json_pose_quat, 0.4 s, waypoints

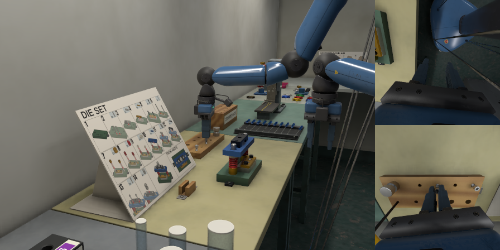R 536 -235 60, 0 0 -100, 11 99 0, 11. L 183 87 132, 0 0 -100, -96 29 0, 44. Base. Camera 440 1158 450, 12 -96 -25, -99 -12 0
{"right": {"position": [0.536, -0.235, 0.060], "rotation": [0.000, 0.054, 0.999, -0.001], "gripper": 0.011}, "left": {"position": [0.183, 0.087, 0.132], "rotation": [0.001, -0.597, 0.802, -0.001], "gripper": 0.044}, "base": [0.000, 0.000, 0.000]}

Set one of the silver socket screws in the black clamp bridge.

{"right": {"position": [0.523, -0.215, 0.121], "rotation": [0.002, -0.279, 0.960, 0.000], "gripper": 0.000}, "left": {"rotation": [0.001, -0.597, 0.802, -0.002]}}
